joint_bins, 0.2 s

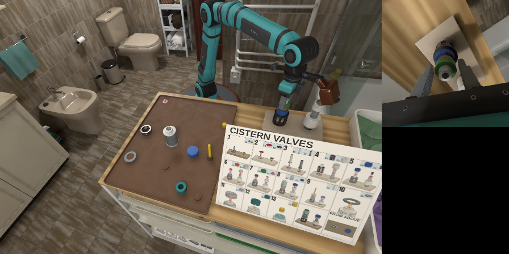R joints -18 10 82 0 87 -22, 727 218 135, 0 0 -100, -64 77 0, 48. Base. Camera 1304 -191 737, -67 2 -74, 15 98 -11

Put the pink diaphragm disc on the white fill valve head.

128 128 126 128 130 128 111 128 128 128
